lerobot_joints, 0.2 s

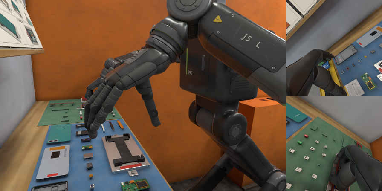R joints 89 83 -101 115 62 -45 47, 444 -374 43, -2 11 -99, 100 -3 -2, 4, tips 18 33 106, 18 61 107, 7 43 74, -10 40 66, -21 39 59. L joints 46 64 -19 126 61 -95 40, 431 318 187, 0 0 -100, -100 0 0, 96, tips 15 12 123, 21 -106 124, 4 -106 125, -13 -107 122, -28 -104 102. Torso joints 265. Base. Camera 503 635 316, -30 -93 -23, -95 30 3
{"right_j1.pos": 89.1, "right_j2.pos": 83.5, "right_j3.pos": -101.1, "right_j4.pos": 114.8, "right_j5.pos": 61.7, "right_j6.pos": -44.7, "right_j7.pos": 47.2, "right_grip.pos": 4, "right_thumb_x.pos": 17.6, "right_thumb_y.pos": 33.5, "right_thumb_z.pos": 106.1, "right_index_x.pos": 18.2, "right_index_y.pos": 60.9, "right_index_z.pos": 107.4, "right_middle_x.pos": 6.5, "right_middle_y.pos": 43.3, "right_middle_z.pos": 73.8, "right_ring_x.pos": -9.9, "right_ring_y.pos": 40.1, "right_ring_z.pos": 65.8, "right_little_x.pos": -21.0, "right_little_y.pos": 39.0, "right_little_z.pos": 59.3, "left_j1.pos": 46.2, "left_j2.pos": 63.7, "left_j3.pos": -19.3, "left_j4.pos": 125.5, "left_j5.pos": 61.5, "left_j6.pos": -95.4, "left_j7.pos": 40.1, "left_grip.pos": 100, "left_thumb_x.pos": 15.0, "left_thumb_y.pos": 12.0, "left_thumb_z.pos": 123.1, "left_index_x.pos": 21.1, "left_index_y.pos": -105.6, "left_index_z.pos": 124.2, "left_middle_x.pos": 4.0, "left_middle_y.pos": -106.2, "left_middle_z.pos": 125.3, "left_ring_x.pos": -12.6, "left_ring_y.pos": -106.9, "left_ring_z.pos": 121.5, "left_little_x.pos": -28.2, "left_little_y.pos": -104.4, "left_little_z.pos": 102.2, "t1.pos": 265.1, "forward.pos": 0.0, "left.pos": 0.0, "turn_left.pos": 0.0}

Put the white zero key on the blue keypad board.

{"right_j1.pos": 88.6, "right_j2.pos": 76.2, "right_j3.pos": -102.2, "right_j4.pos": 114.3, "right_j5.pos": 49.9, "right_j6.pos": -47.4, "right_j7.pos": 57.9, "right_grip.pos": 4, "right_thumb_x.pos": 17.7, "right_thumb_y.pos": 33.3, "right_thumb_z.pos": 106.1, "right_index_x.pos": 17.7, "right_index_y.pos": 60.6, "right_index_z.pos": 107.2, "right_middle_x.pos": 6.5, "right_middle_y.pos": 43.3, "right_middle_z.pos": 73.1, "right_ring_x.pos": -10.0, "right_ring_y.pos": 40.2, "right_ring_z.pos": 65.3, "right_little_x.pos": -21.5, "right_little_y.pos": 38.7, "right_little_z.pos": 58.6, "left_j1.pos": 45.9, "left_j2.pos": 63.7, "left_j3.pos": -19.3, "left_j4.pos": 125.5, "left_j5.pos": 61.4, "left_j6.pos": -95.2, "left_j7.pos": 40.1, "left_grip.pos": 100, "left_thumb_x.pos": 15.0, "left_thumb_y.pos": 12.0, "left_thumb_z.pos": 123.1, "left_index_x.pos": 21.1, "left_index_y.pos": -105.6, "left_index_z.pos": 124.2, "left_middle_x.pos": 4.0, "left_middle_y.pos": -106.2, "left_middle_z.pos": 125.3, "left_ring_x.pos": -12.6, "left_ring_y.pos": -106.9, "left_ring_z.pos": 121.5, "left_little_x.pos": -28.2, "left_little_y.pos": -104.4, "left_little_z.pos": 102.2, "t1.pos": 266.1, "forward.pos": 0.1, "left.pos": 0.1, "turn_left.pos": 0.0}
